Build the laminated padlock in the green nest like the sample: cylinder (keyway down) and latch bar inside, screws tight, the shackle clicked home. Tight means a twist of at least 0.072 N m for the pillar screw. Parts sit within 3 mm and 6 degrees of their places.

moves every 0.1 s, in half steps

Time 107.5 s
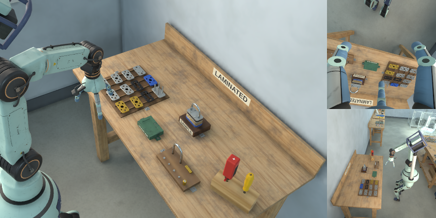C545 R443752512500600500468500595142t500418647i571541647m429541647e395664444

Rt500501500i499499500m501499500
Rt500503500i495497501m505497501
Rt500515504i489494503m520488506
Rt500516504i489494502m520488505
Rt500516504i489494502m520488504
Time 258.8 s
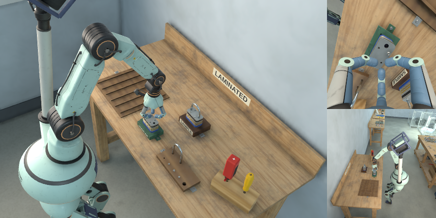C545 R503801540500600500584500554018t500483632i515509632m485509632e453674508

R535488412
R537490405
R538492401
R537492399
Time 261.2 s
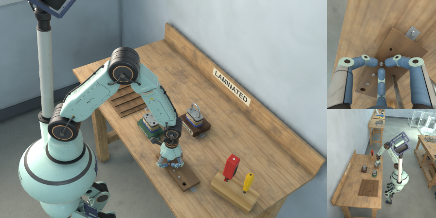C545 R522822487500600500584500554018t500483632i515508632m485509632e475685491

hold
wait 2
Rt500505500i496498500m504497500
hold
Ri496498500
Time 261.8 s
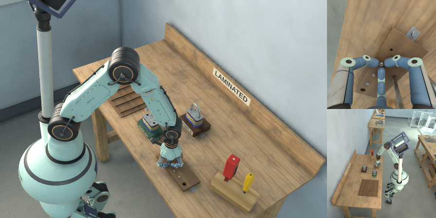C545 R522822486500600500584500554013t500486632i512507632m487507632e476685491

Rt500504500i496498500m504498500
Rt500501499i498498498m503499498
Rt500503498i495497497m505497497
Rt500505497i493496495m507496495
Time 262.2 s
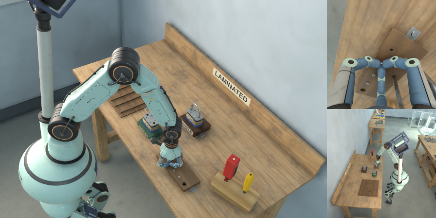C545 R522822486500600500584500554005t500489631i509505631m491505631e476686491

Rt500504498i495497497m505497497
Rt500503499i497498498m504498498
Ri496497497
Ri495497497m505497497
Rt500504498i494497496m506497496
hold
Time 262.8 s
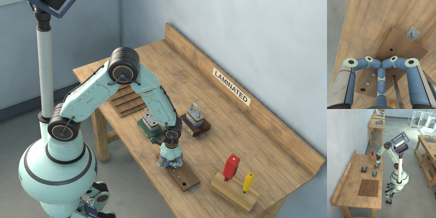C545 R522822486500600500584500554004t500490631i508505631m492505631e475685491

R500496500
R500482500
R500472500
R500466500
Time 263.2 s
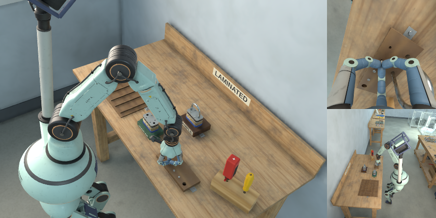C545 R522817486500600500584500554004t500490632i508505631m492505631e473684492

R499464502
R499460504
R497458511
R494452518
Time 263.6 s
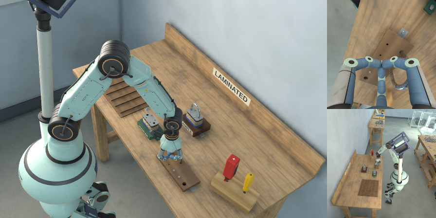C545 R522808488500600500584500554004t500490632i508505631m492505631e467679492

R491450527
R486452541
R480462557
R474474575
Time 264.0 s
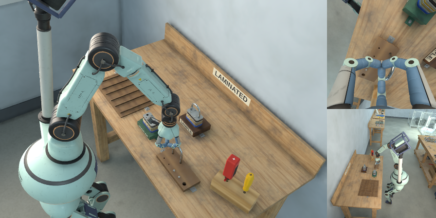C545 R518799499500600500584500554004t500490632i508505631m492505631e458674495

R468486591
R466496598
R467502602
R467504602
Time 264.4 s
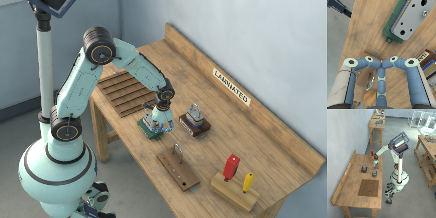C545 R512798520500600499584500554004t500490632i508505631m492505631e454673501

R467506596
R469508587
R475514571
R481520553
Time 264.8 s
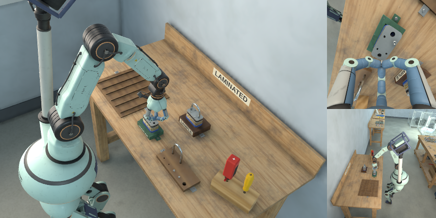C545 R506801537500600499584500554004t500490632i508505631m492505631e454674507

R490518532
R497510513
hold
hold
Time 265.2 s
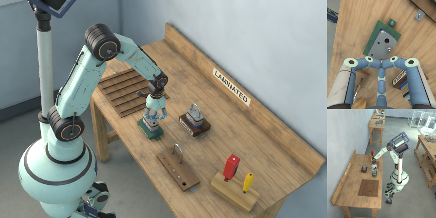C545 R505802540500600500584500554004t500490632i508505631m492505631e455675510

Ri495498497m505497497
hold
hold
R498502501t500503497
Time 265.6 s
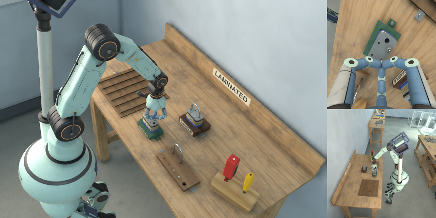C545 R505802540500600500584500554004t500490632i508505631m492505632e455675509

R496506499
R498506499t500503498
R500506500
R502504499
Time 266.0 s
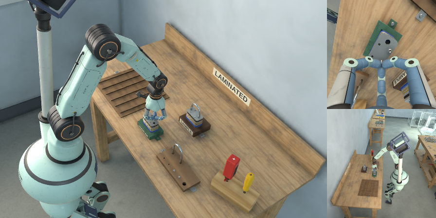C545 R505804540500600500584500554004t500490632i508505631m492505632e456675510

R502504499
R502504499
R502504499
R500504500
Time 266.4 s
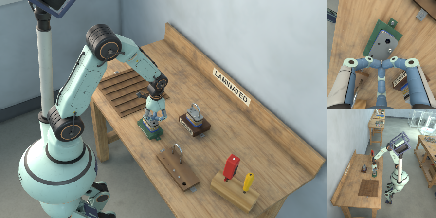C545 R505804540500600500584500554004t500490632i508505631m492505632e456676510

hold
R498504501
hold
R500504500
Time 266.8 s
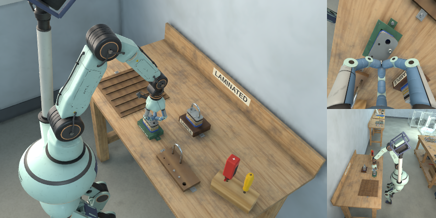C545 R505804540500600500584500554004t500490632i508505632m492505632e456676510

hold
hold
R500494500
R500486500
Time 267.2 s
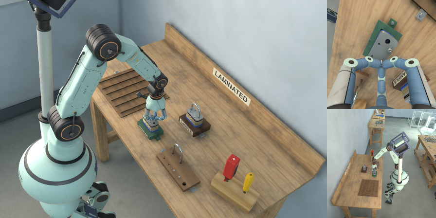C545 R505803540500600500584500554004t500490632i508505632m492505632e456676510

R500488500
hold
hold
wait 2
R498504501
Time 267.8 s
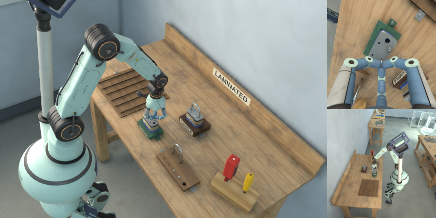C545 R505802540500600500584500554004t500490632i508505632m492505632e455675509

R499506502i496497497m504497496
R501506502
R500506500
R501506498t500503498
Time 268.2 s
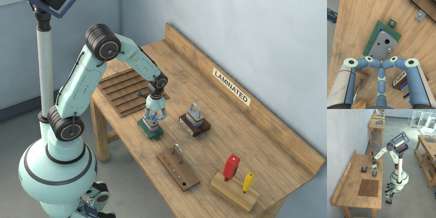C545 R505804540500600500584500554004t500490632i508505632m492505631e456675510

hold
R502504499
hold
R500504500
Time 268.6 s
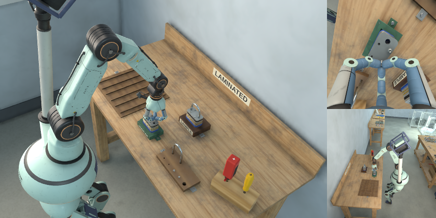C545 R505804540500600500584500554004t500490632i508505632m492505631e456676510

hold
hold
hold
R500506500
R500510500
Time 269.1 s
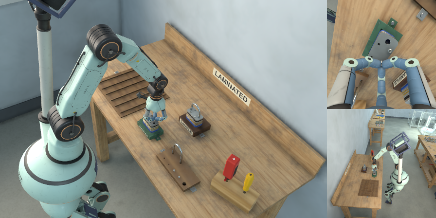C545 R505805540500600500584500554004t500490632i508505632m492505631e457676510

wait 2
Ri495496496m505498497
hold
Ri496497497m504498497
Rt500501499i499499499m501499499
Rt500499500i501501500m499501500
Rt500496500i503502500m497502500
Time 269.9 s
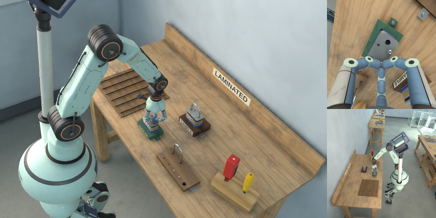C545 R505806540500600500584500554004t500490632i509506632m492505631e457676511

Rt500494500i505503500m495503500
Rt500494501i505503501m495503501
Ri504502501m496502501
hold
Rt500499500m498501501
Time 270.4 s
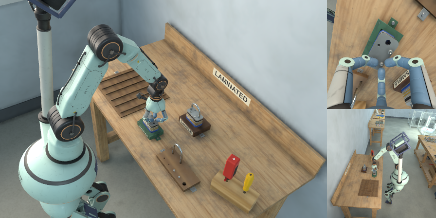C545 R505806540500600500584500554018t500483632i514509632m486508632e457676511

Ri501500500
R500498500
R504482493
R509464479
R517464454
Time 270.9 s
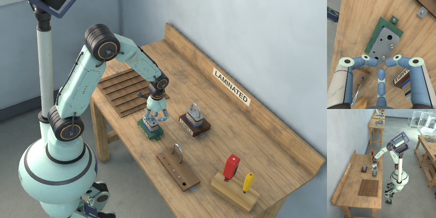C545 R506801537500600500584500554019t500483632i515509632m485509632e455675509

R525474431
R532486417
R536490408
R538492401
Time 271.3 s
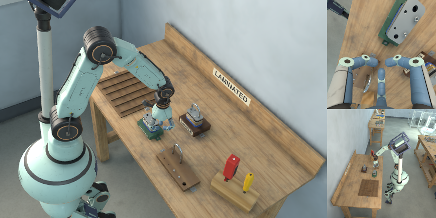C545 R513798518500600500584500554019t500483632i515509632m485509632e454673502

R539494397
R539496399
R541496398498498499500
R538504403
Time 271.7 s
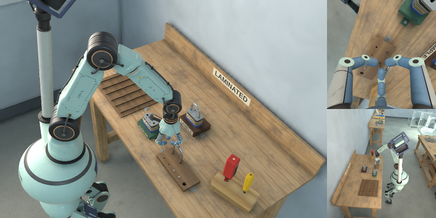C545 R521797496500600500584500554019t500483632i515509632m485509632e457674495

R534516410
R529534424
R523548440
R516558460
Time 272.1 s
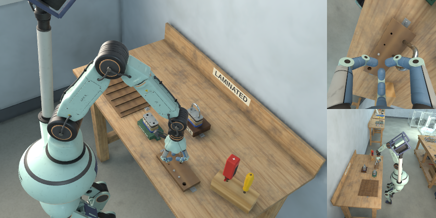C545 R527805480500600500584500554019t500483632i515509632m485509632e466678490

R510562477
R505558488
R502550493
R499528498
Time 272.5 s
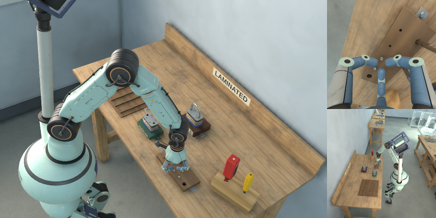C545 R528817478500600500584500554019t500483632i515509632m485509632e474685488

hold
hold
R500500500
hold
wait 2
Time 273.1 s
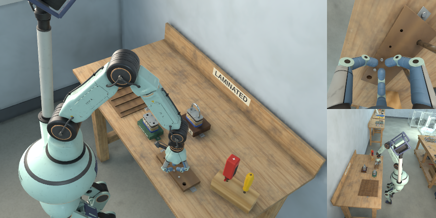C545 R528817478500600500584500554019t500483632i515509632m485509632e475685488

R500512500
R501526502
R501526502
R500516500
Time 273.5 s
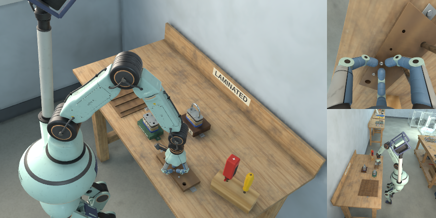C545 R528821478500600500584500554019t500483632i515509632m485509632e477687488

R500508500
hold
hold
Rt500505500i496498500m504498500
hold
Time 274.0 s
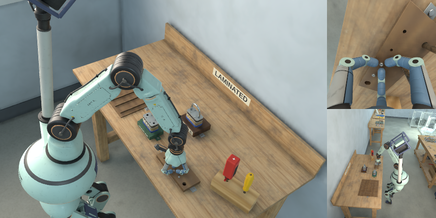C545 R528822478500600500584500554015t500485632i513508632m486508632e478688487

Ri496498500m504498500
Rt500504500i496498500m504498500
Rt500501500i498499499m502499499
Rt500503498i495497497m505497497
Rt500505497i493496495m507496495
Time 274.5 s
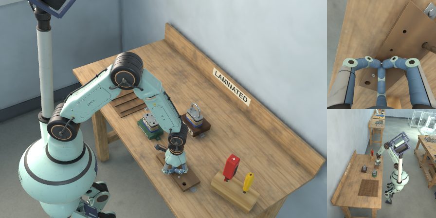C545 R528822478500600500584500554004t500490631i508505631m491505631e478688487

Rt500504498i495497497m505497497
Rt500502499i497498498m503498498
Rt500502499i496498498m504498498
Rt500503498i495497497m505497497
hold
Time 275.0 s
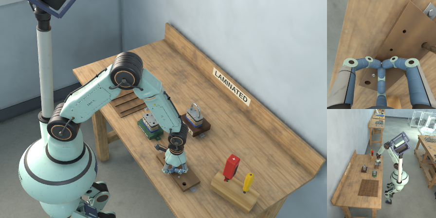C545 R528822478500600500584500554004t500490631i508505631m492505631e478688488

hold
R500490500
R500476500
R500468500
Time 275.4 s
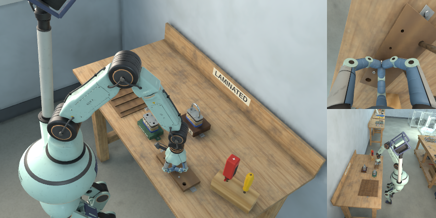C545 R528818478500600500584500554004t500490631i508505632m492505632e476686488

R498466501i494497496m506497496
R499462502
R496456507
R490448517
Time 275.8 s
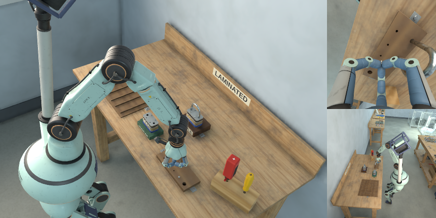C545 R527809479500600500584500554004t500490631i508505632m492505632e471682489

R483448531501500502500
R473460555
R462476576
R453486589
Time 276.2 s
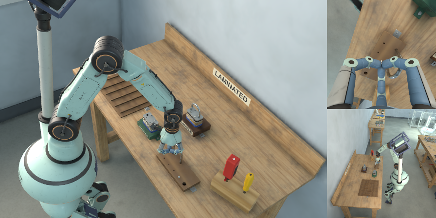C545 R520802493500600499584500554004t500490631i508505632m492505632e462676493

R452490591
R452492591
R452492591
R450490594
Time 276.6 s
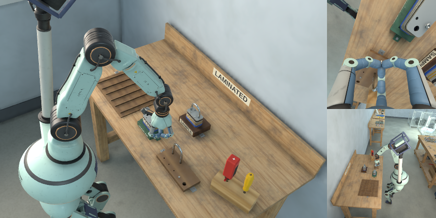C545 R510800513500600499584500554004t500490631i508505632m492505632e454673499

R450492594
R452492593
R452492591
R453496589
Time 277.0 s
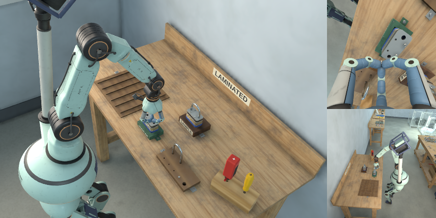C545 R500798533500600499584500554004t500490631i508505632m492505632e449671504

R458502582
R472518557
R485530531
R495524512
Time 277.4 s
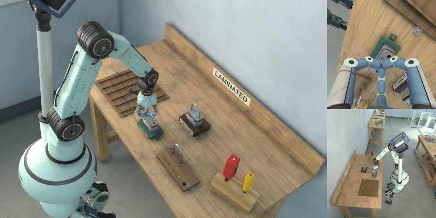C545 R495802544500600499584501554004t500490631i508505632m492505632e450673509

hold
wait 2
R500500500
hold
hold
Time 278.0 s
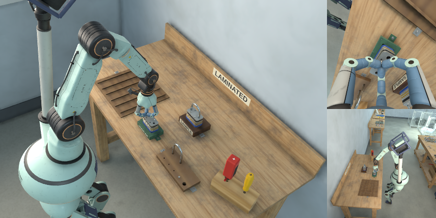C545 R495802544500600500584500554004t500490631i508505632m492505632e450673510

R498504501
R496506501
R498506501
R500506500
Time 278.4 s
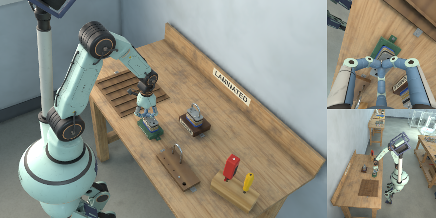C545 R494804544500600500584500554004t500490631i508505632m492505632e451673510

R502504499
R502504499
hold
R502504499
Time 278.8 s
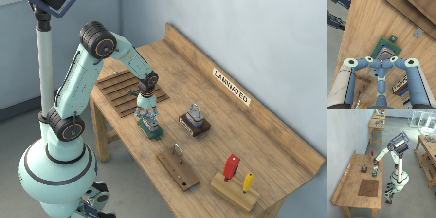C545 R494804544500600500584500554004t500490631i508505632m492505632e451674510

hold
R500502500
R498502501
hold
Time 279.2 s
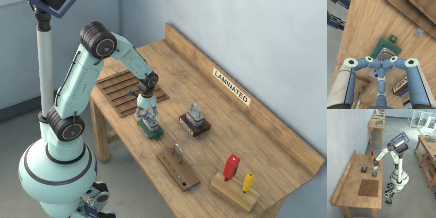C545 R494805544500600500584500554004t500490631i508505632m492505632e452674511

Rt500502499i494497495m506498496
hold
hold
R500504500
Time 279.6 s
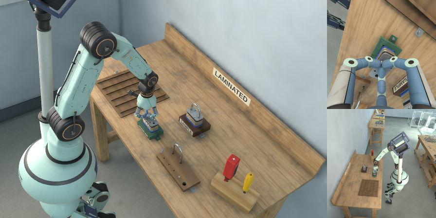C545 R494805544500600500584500554004t500490632i508505631m492505631e452674511

R500508500
hold
Rt500504498i498498500m504497498
Rt500503498i499499500m503497498
Rt500502499i499500501m502498499
R501502502t500501499i500500501m502498499
Rt500500501i502501501m500499500
Rt500496501i505503502m497502501
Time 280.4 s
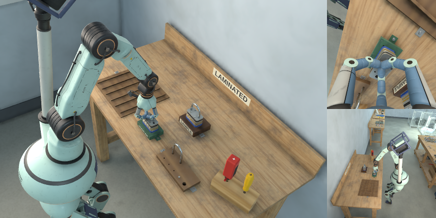C545 R494806544500600500584500554002t500490632i506503630m492505632e452674511

Rt500494500i507504501m495503500
Rt500492500i509505502m494504501
Rt500495500i509505502m495503500
Ri504503501
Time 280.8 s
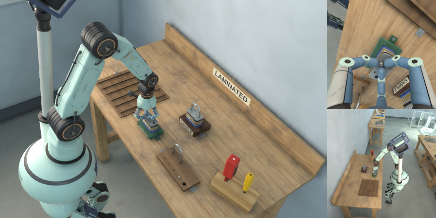C545 R494806544500600500584500554017t500483633i514508632m486508632e453674511

hold
Ri499500500
hold
R501496498
R507482488
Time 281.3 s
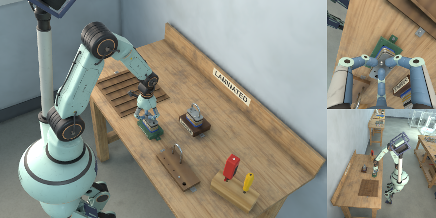C545 R495805543500600500584500554019t500482633i515509632m485509632e452674511

R514470474
R526472450
R539482428
R547488413
